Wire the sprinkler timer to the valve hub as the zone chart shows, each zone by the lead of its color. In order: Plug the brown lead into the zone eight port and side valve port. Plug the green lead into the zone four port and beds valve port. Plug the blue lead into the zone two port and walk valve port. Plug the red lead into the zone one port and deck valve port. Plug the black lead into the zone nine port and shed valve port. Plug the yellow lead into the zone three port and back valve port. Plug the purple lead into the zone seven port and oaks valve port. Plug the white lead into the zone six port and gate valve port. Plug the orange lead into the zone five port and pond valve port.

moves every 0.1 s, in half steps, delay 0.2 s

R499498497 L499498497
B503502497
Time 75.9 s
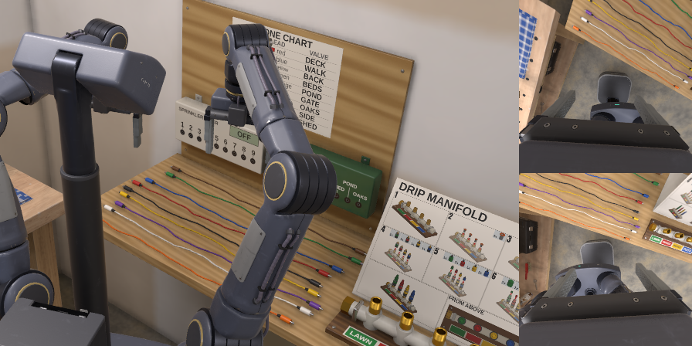C531 R503654523500600500598500481110e528625455 L432668555500600500598500481110e388626493

B510509488
B520517476
L495502504 B530525465
B539531455
B544535449
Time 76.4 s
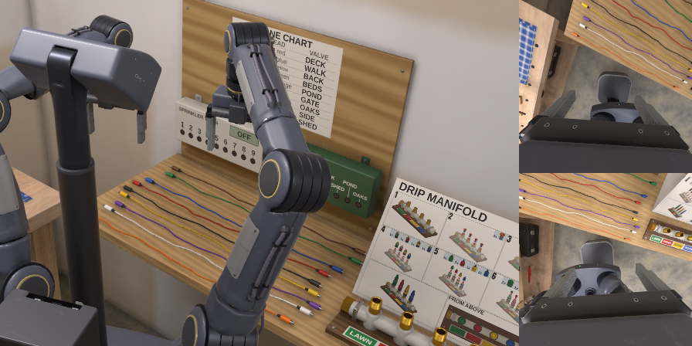C531 R504654528500600500597500474110e523625460 L435668564500600500597500474110e386626506

B547538446
B549540443
B547538445
B544534449
B538530455
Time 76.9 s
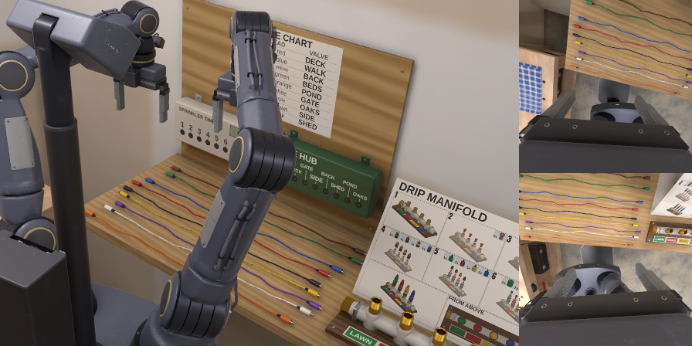C531 R505654545500600499590500457110e513625471 L444668593500600500590500457110e386626539

B531525463
B521518475
B512510486
hold
hold
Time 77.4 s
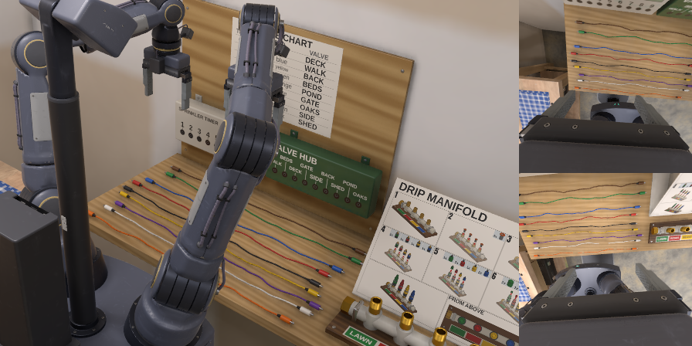C531 R509654556500600499583500445110e506625483 L456668612500600500583500444110e391626571

hold
hold
hold
hold
hold
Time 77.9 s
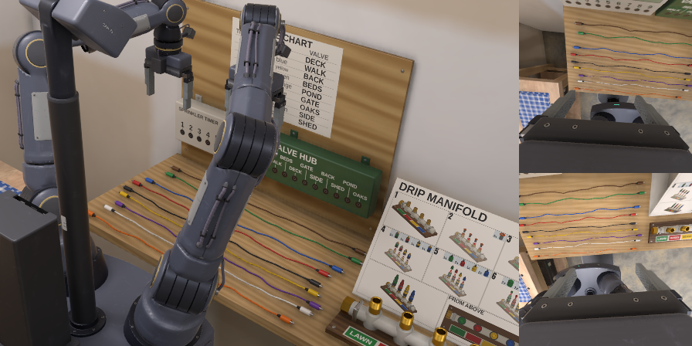C531 R509654556500600499583500445110e506625483 L456668612500600500583500445110e391626571

R499500497 L499500497
R499508497e500508500 L499508497e502508501
R498520499e499522502 L498520499e502522501
R498534499e499536502 L498534499e500536500
R498546499e501542498 L499546497e500542500
R499552497e502544496 L499552497e498542499
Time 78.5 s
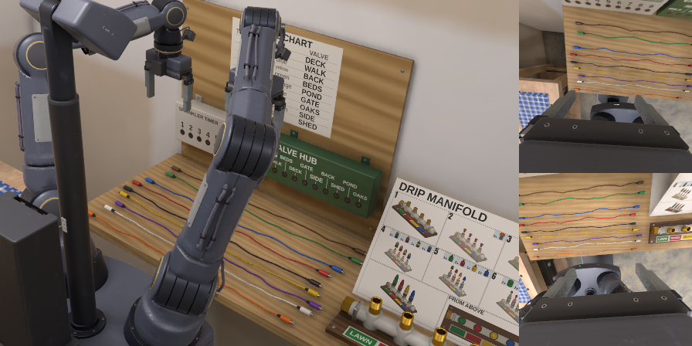C531 R509657556500600499583500444110e506628483 L456671612500600500583500445110e391629571

R499544497e501542498 L499544497e500542500
R499540497e500540500 L499540497e500542500
R496540498e500542500 L498540499e500542500
R499540497e500542500 L498540499e500542500
R499538497e499542502 L499538497e502542501
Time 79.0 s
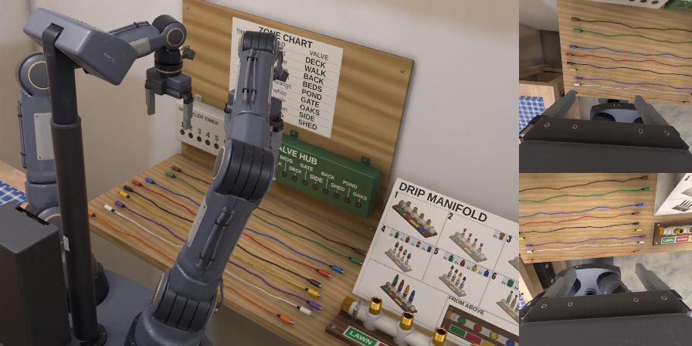C531 R509669556500600499583500445110e506639483 L456683612500600500583500444110e391640571

R499538497e499542502 L499538497e502542501
R498538499e501542503 L498538499e502542501
R498528499e500540504 L498528499e504542502
R499514497e500526504 L499514497e504526502
hold
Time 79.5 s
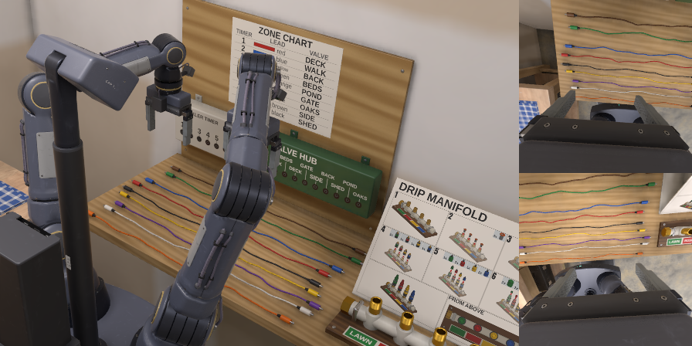C531 R509680556500600499583500445110e506651483 L456695612500600500583500445110e391651571

hold
hold
hold
R512506504502504496460 L497502510504496500460
R529514509505510491460 L494508524510490498460
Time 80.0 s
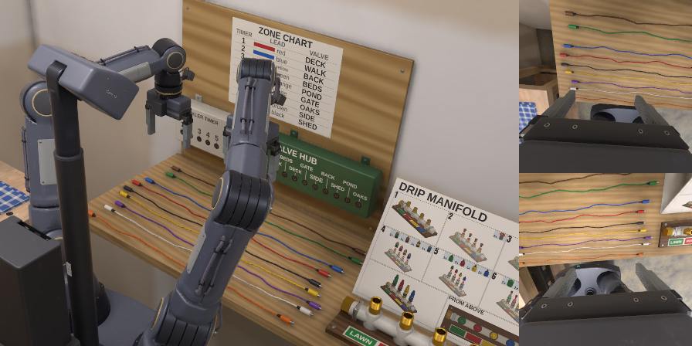C531 R509682555500600499583500445110e506654483 L456697612500600500583500445110e391655571

R554528517509518487460 L492518545515482497460
R575538526512522481460 L492524563520478497460
R590546531513522480460 L491532574523476499460
R596552532513524480462 L490536580524476497462
R594552531512524481500 L491538577522478496500
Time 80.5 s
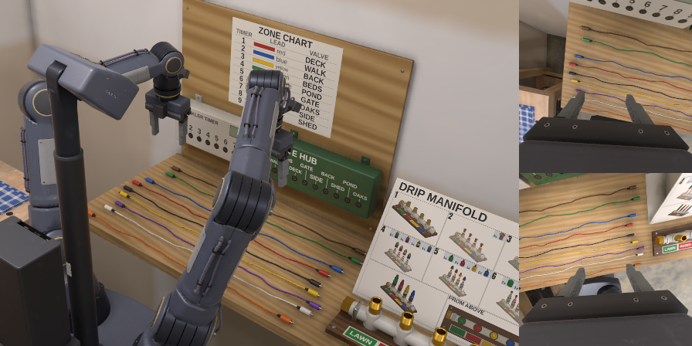C531 R526691561514599506573494432070e507654483 L454702626500599515591506460062e391655572

R594556531513524480500 L491542574524476497500
R592560530511524479500 L493548573524476497500
R590562531511524479500 L495550570524476497500
R587566532513524480500 L494554567524476497500
R584568530513522480500 L497556562522476496500
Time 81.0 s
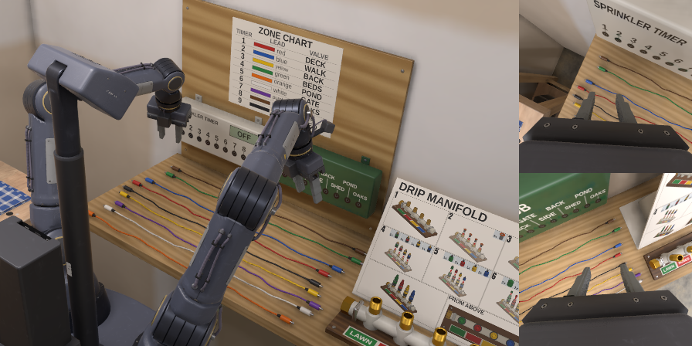C531 R552707570534594511554490416040e509655489 L453715647497593536598509483038e394656575

R582572529514524478500 L499560558522476496500
R576576528513524480500 L501564555524476497500
R572582526513524480500 L502568548524476497500
R563582526513522480500 L506566541522478496500
R551578522513524480500 L505562534522478496500
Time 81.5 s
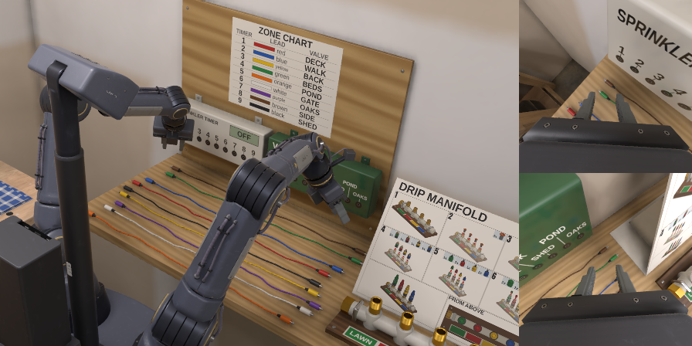C531 R572725577551585511534492406038e513657498 L453730662491585552600508505038e401658580

R540572519513524480500 L504556527524476497500
R528560515513522480500 L503544520522478496500
R519546510511518483500 L502534513520480497500
R512528504507512490500 L499522506512486499500
R506518501503506495500 L501512503504494500500
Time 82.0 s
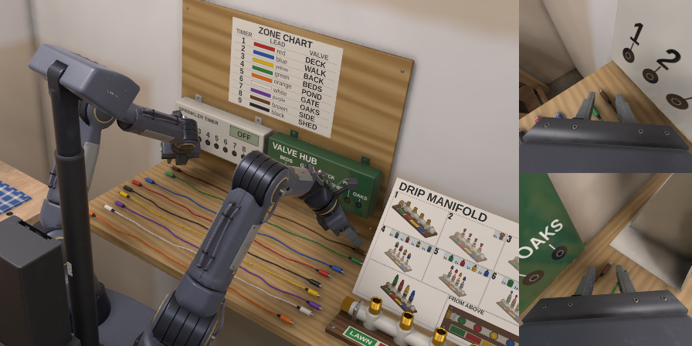C531 R584745583568573507512498401038e514662516 L454745670481573565596501527038e415662584

L499504502
R497502501
hold
hold
hold
hold
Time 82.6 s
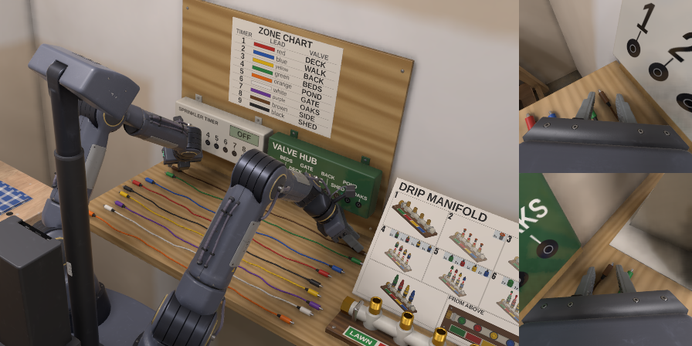C531 R585748583571571506508500400038e514664521 L454748671478571567595500531038e420664585

R499496497
R497496496 L497498496
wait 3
L497510505
L497522510
L496526512503502499500
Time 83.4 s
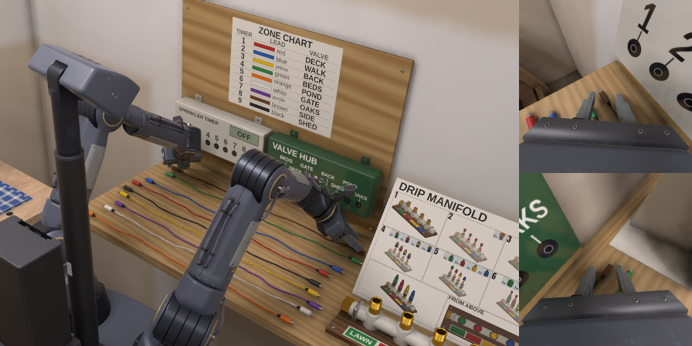C531 R585748583571571506508500400038e514664521 L454748671478571567595500531038e421664585

L497520510
L497514505
L499508502
hold
L498502499
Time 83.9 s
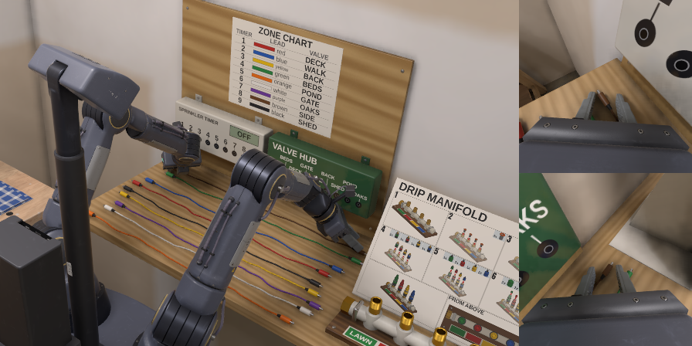C531 R585748583571571506508500400038e514664521 L454754673479570568595500530038e423666587

L498502499498500499462
hold
L498502499500500500500
hold
hold
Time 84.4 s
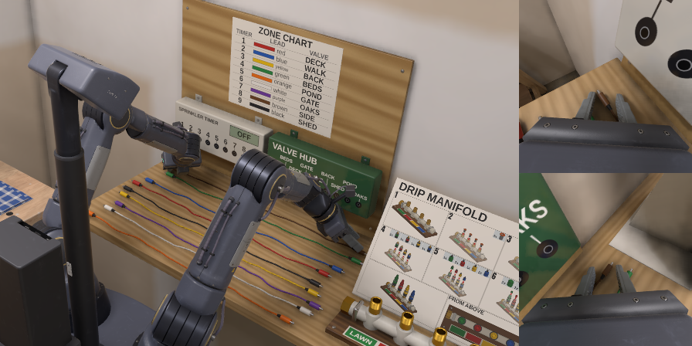C531 R585748583571571506508500400038e514664521 L454754673478570568595500531035e423666587

hold
hold
hold
L501502498
L506500492
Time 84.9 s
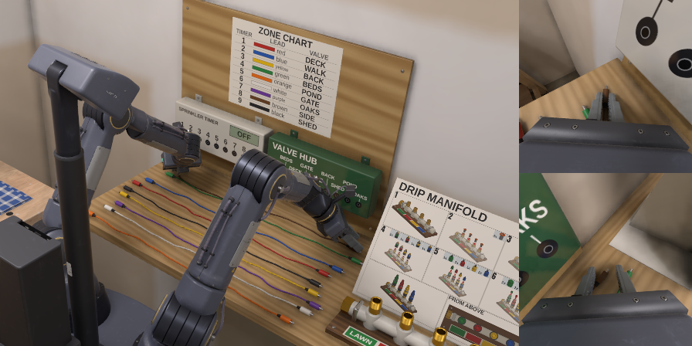C531 R585748583571571506508500400038e514664521 L453754673478570568595500531011e423666587

L515496485
L517494480
L514492482
L508494489
hold
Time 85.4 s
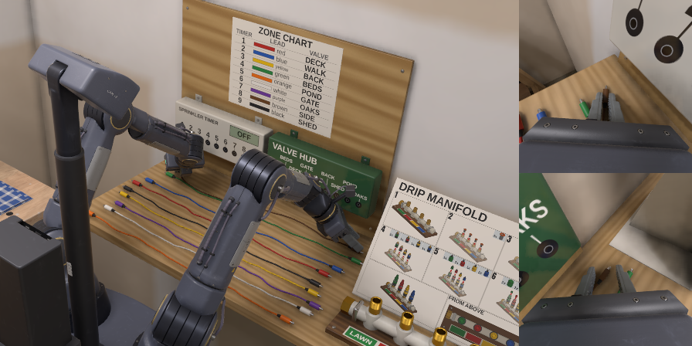C531 R585748583571571506508500400038e514664521 L456753671479570568595500530011e424666586

hold
L498498499
R498500499
R496504503500502500500
R495512506502504501500
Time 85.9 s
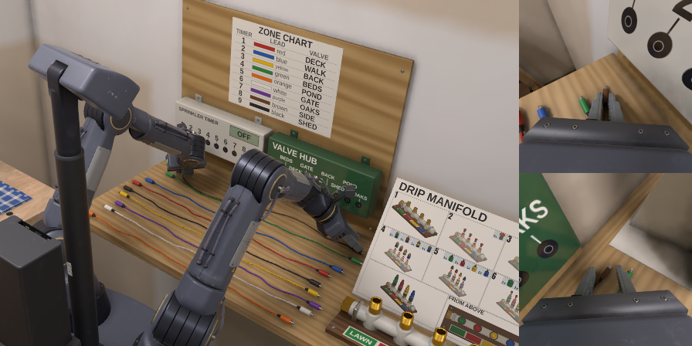C531 R585748583571571506508500400038e514664521 L457753670479570568595500530011e424666585

R500516504502504501500 L498498499
R504518500500504500500
R505516498500504500500
R505512498
R504508497
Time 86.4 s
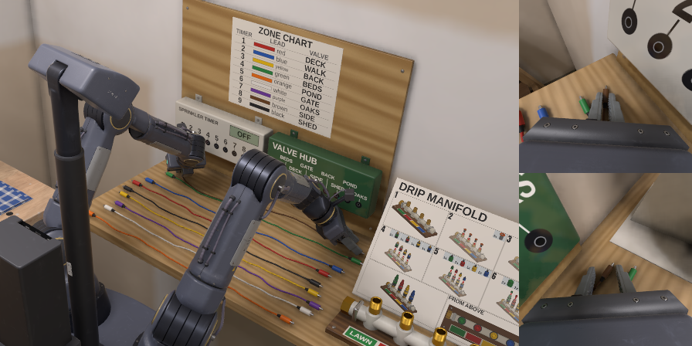C531 R585752584570571504505500400038e514666524 L457753670479570568595500530011e424666585

R501504498
hold
R501500498500500500462
hold
hold
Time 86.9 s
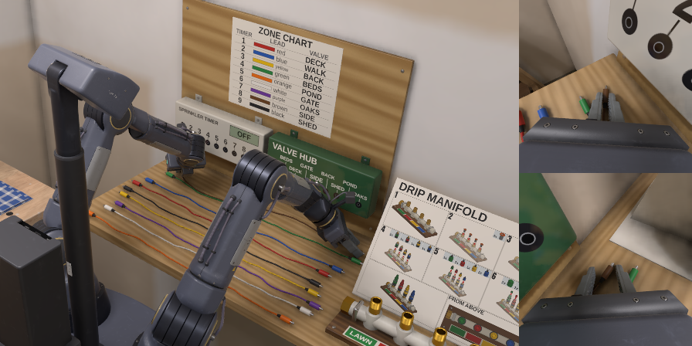C531 R586754584570571503504500400038e515667526 L457753670479570568595500530011e424666585

hold
hold
R498500499
hold
hold
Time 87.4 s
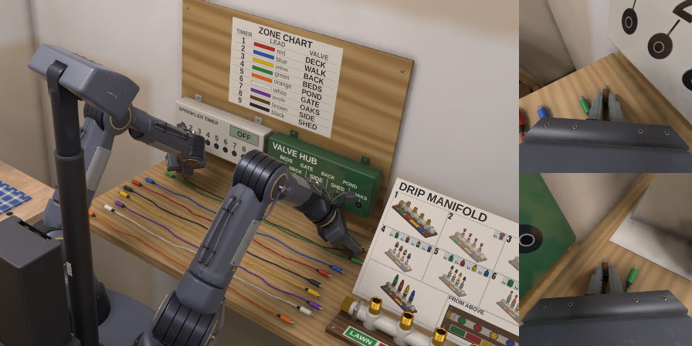C531 R586754584570571503504500400011e515667526 L457753670479570568595500530011e424666585

R495486502500492500500 L500482496500508500500
R487470502500484500500 L506462489500518500500
R475446505501476498500 L516438474500526500500
R462432507501470498500 L527424462500530500500
R451428511500466500500 L539424451500532500500
R445432514500466500500 L548434442500532500500
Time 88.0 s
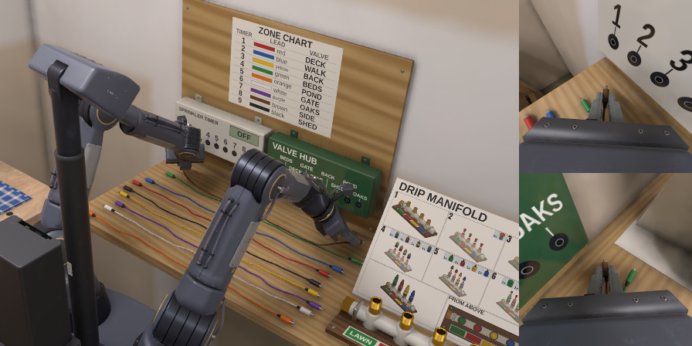C531 R583746585570570513518500402011e513663520 L460743666489570570599500516011e418662582

R441438519500468500500 L557444439500532500500
R435442520500468500500 L562448433500534500500
R433450521500468500500 L567456433500532500500
R430456526500468500500 L569462437500532500500
R430462535500468500500 L574470440501532498500
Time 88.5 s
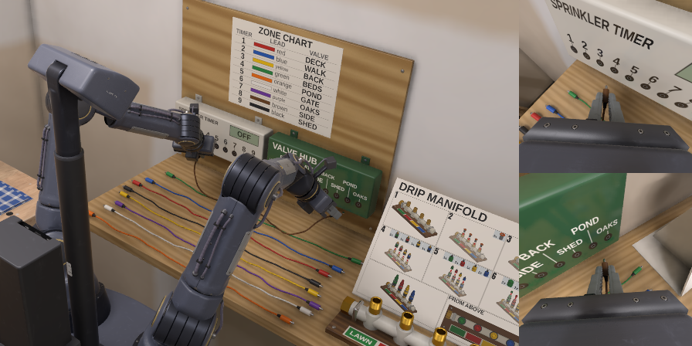C531 R565728591561571536550500414011e509656500 L477726648513570570598500482011e405655572

R434472540500468500500 L578480446501532498500
R450490544502466501500 L573496464500534500500
R473506542502468501500 L561508482500532500500
R490512533500472500500 L541514499500528500500
R499508520500480500500 L520510506500522500500
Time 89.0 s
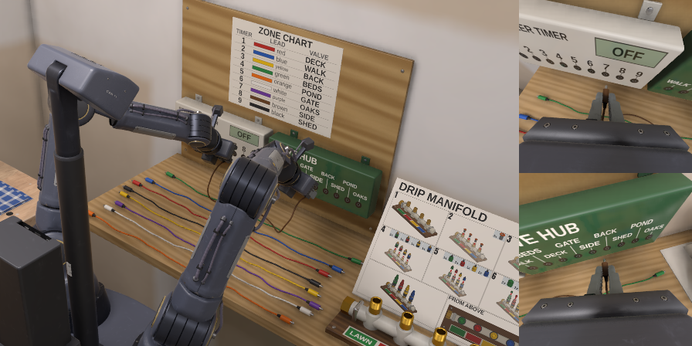C531 R551723602547571553574500433011e509655498 L497723637533570563588500453011e408656573

R499504506500488500500 L505504503
L500500500501504498500
hold
hold
R503500506497496501500 L503498506497500501500
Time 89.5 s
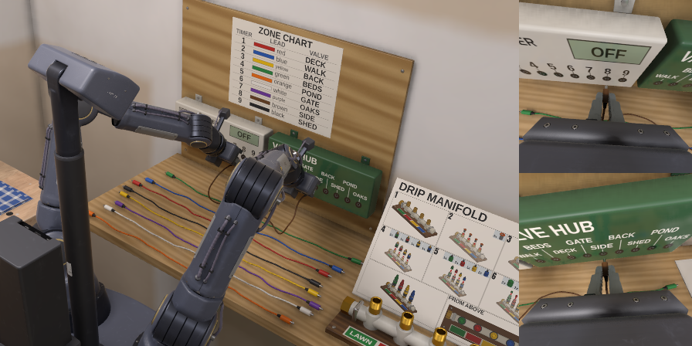C531 R551724605541571557581500441011e511656499 L499724638540570559583500444011e408656575

R509500514496492503500 L509498514
R510498515 L510500516
R507496513 L509500514
R507496513501500498500 L507496513
R513498518504500497500 L510498515503500499500
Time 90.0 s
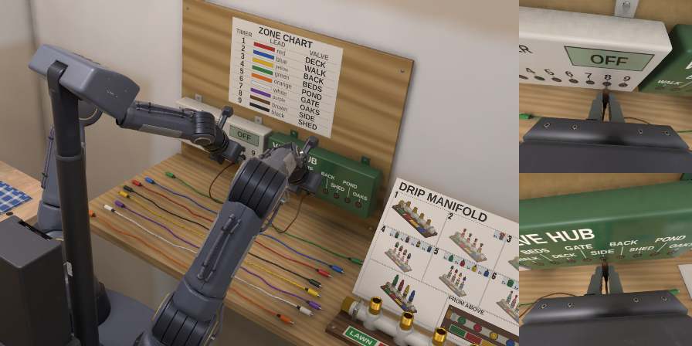C531 R552725607538573557583500444011e513657501 L501724641540571558583500444011e410657576

R517500523 L512498520
R517500524505500496500 L513498523504498497500
R516500522
L508498515504500497500
R514498516505500498500
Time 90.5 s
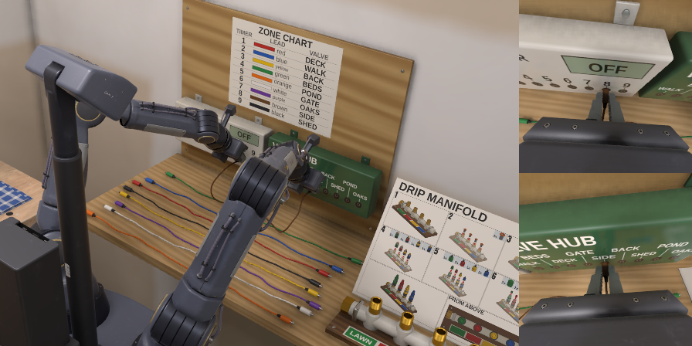C531 R553724609539572557583499444011e514658504 L503724643539571559583500445011e413659578

hold
hold
R505500507501502498500 L502498505500500500500
R498500499499502502500 L496498498497500501500
R497500496499500502500 L496500495497500501500
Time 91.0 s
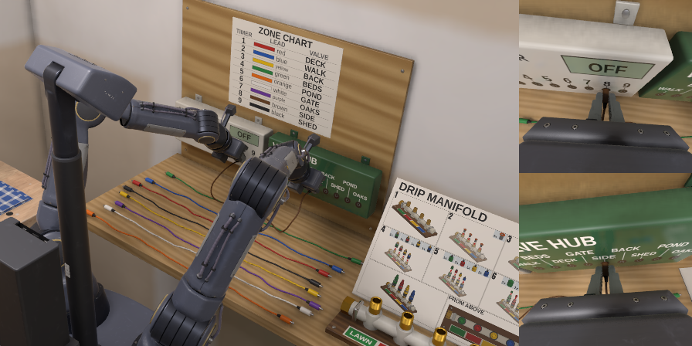C531 R553724609539573557583500444011e514658503 L503724643539571558583500444011e412659578

hold
hold
R498500499500500500510 L496500498499500502510
R499500497500500500509 L496500498499500502509
hold
R497500496
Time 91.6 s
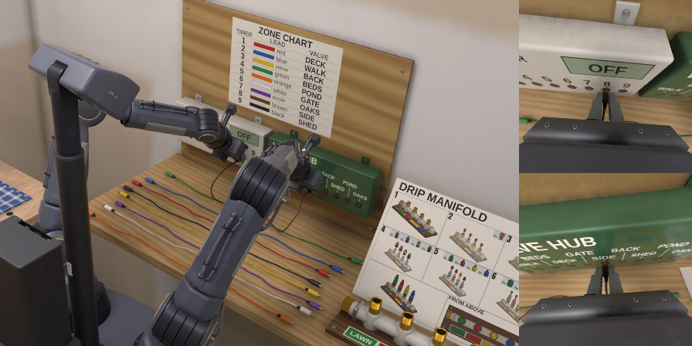C531 R553724609538573557583500444011e514658503 L503724643539572558583500444011e412658578

hold
hold
L497496496
R498492495500506500500 L494492495498494499500
R498486487499516502500 L486486493498486499500
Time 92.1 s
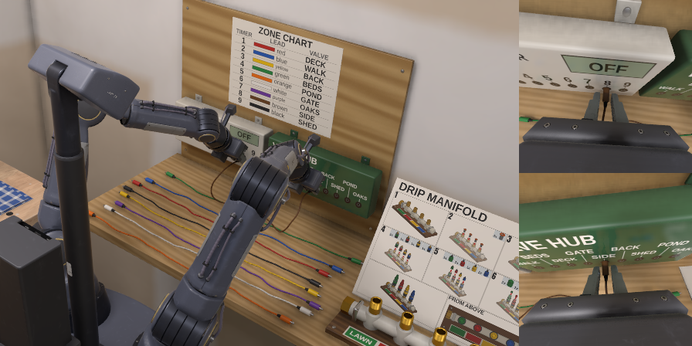C531 R553725609538573556583500444020e514658503 L503724642538572557583500444020e411658578

R500478475499526506500 L471478496496476498500
R506476463498532508500 L454476498492468498500
R518480453498536508500 L439482509491464500500
R529492450498538508500 L432490518491464500500
R537502451498538508500 L431500525492464498500
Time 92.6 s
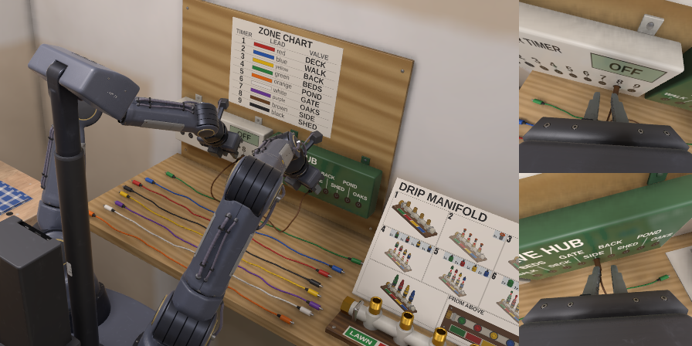C531 R554720603545576547569503428020e511656501 L495720642527575561593497462020e410657575

R539510455498538508500 L432506526492464498500
R543518457498538508500 L433512528491464500500
R542522459498538508500 L437516530491464500500e499506515
R541528460498538508500 L436522532491464500500
R539532464498538508500 L439524531492464498500
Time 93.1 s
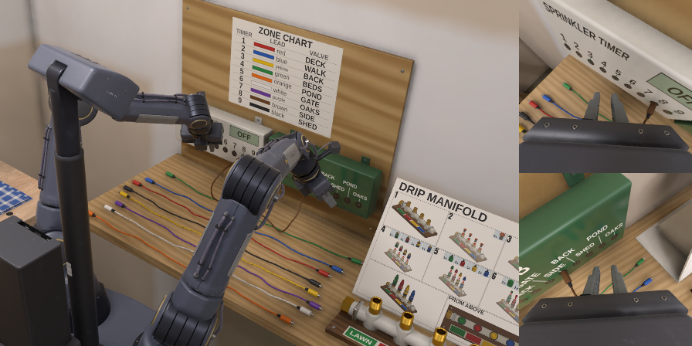C531 R565723590553580528539506408020e510656501 L477721649507580560600494496020e407656574

R538532466498538508500 L442528528492464498500
R536536465498538508500 L445532528491464500500
R534538470498538508500 L448538527491464500500
R531542471498538508500 L449542525492464498500
R527542474498536508500 L456544520492466498500
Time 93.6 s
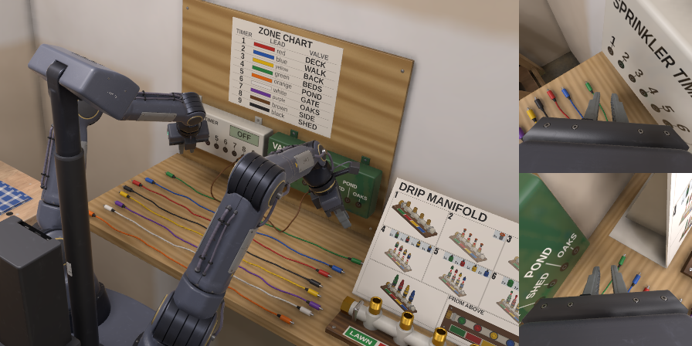C531 R576732581553585507503506400020e513659508 L461729658488584552595494530020e409658579

R525542475498536508500 L462546516492466498500
R518542478498538508500 L471548512492464498500
R514536482499538506500 L480544508491464500500
R510528485499538506500 L486536502491464500500
R504522488498534508500 L491528495492468498500
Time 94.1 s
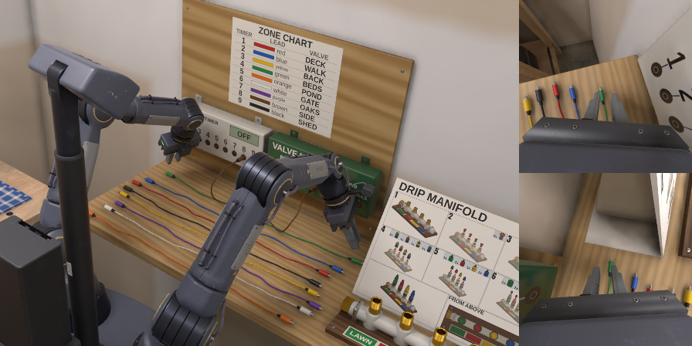C531 R583744575545589488467503406020e517664518 L451742663474588539580497561020e415663585

R500514491499528506500 L494520495494474499500
R501508494500518504500 L496510495496482500500
R499502497501510503500 L499504497498490499500
hold
R498498499
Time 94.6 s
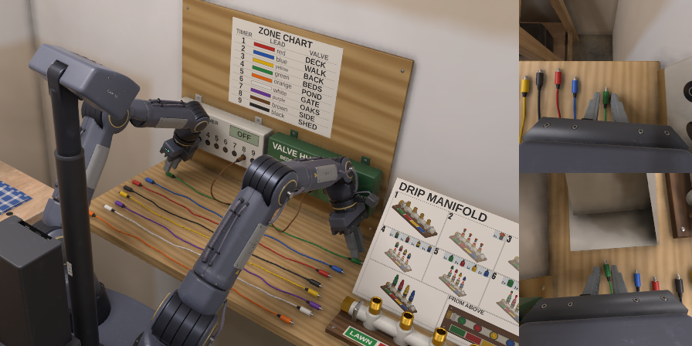C531 R584749573535591476444500417020e520669526 L450748663467591526562501578020e421668591

hold
R499500497500498500500 L498500499
R497510496500492500500 L498510499
R496518495500486500500e507498490 L499520502
R497520496500484500500 L500522500
R499518497500486500500 L498518499
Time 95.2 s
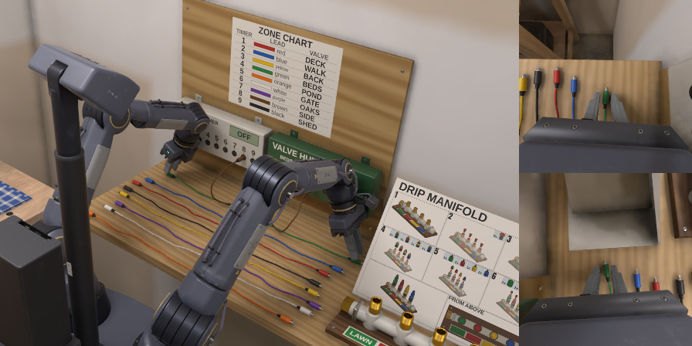C531 R584751572536591478447500415020e520669525 L450750663467591526562500578020e422669591

R498514499 L498514499
R498508499500496500500 L498508499
hold
R498498499501500498500
R498498499501500498480 L498498499501500498480
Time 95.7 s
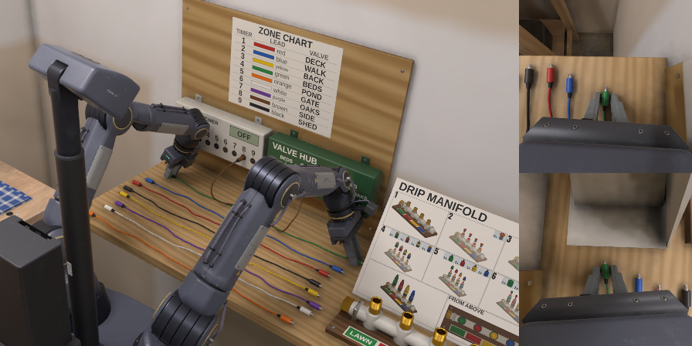C531 R584755572537591481455500411020e521669524 L450755663467591526562500578020e423670592

R498498499500500500500
hold
R499500497
hold
hold
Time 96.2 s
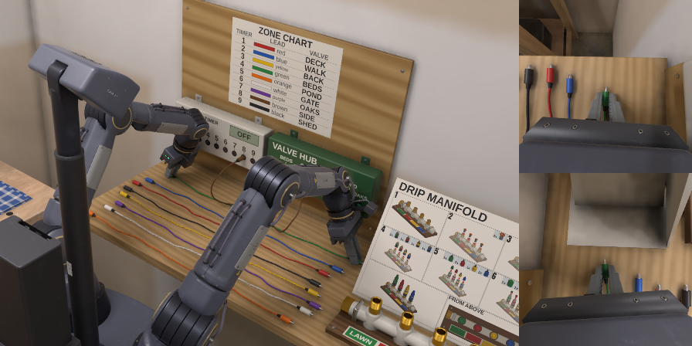C531 R584754572538591481455500411011e521669524 L450754663467591526562500578011e422670592

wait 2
R496490500500494500500 L499494497500508500500
R490478502500486500500 L501486498500516500500
R478460507500476500500 L500474496500524500500
R469446511500470500500 L500466496500530500500
R459438519500466500500 L503458495500534500500
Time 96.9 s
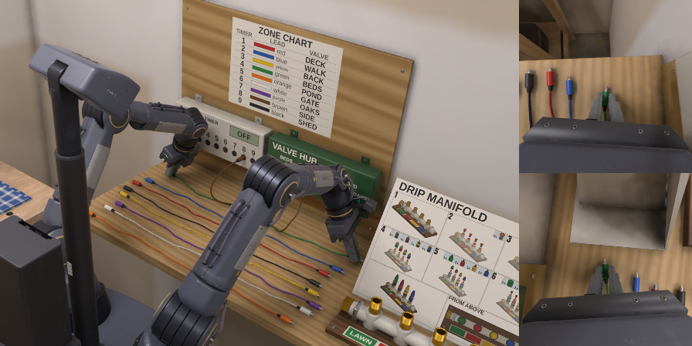C531 R582751573539591484462500408010e520668522 L450753663469591529568500573011e421669591

R450438526500466500500 L506456492500536500500
R445440532500466500500 L508454489500536500500
R443444536500464500500 L511454488500536500500
R442450537500464500500 L514456487500536500500
R440454541500466500500 L514458487500536500500
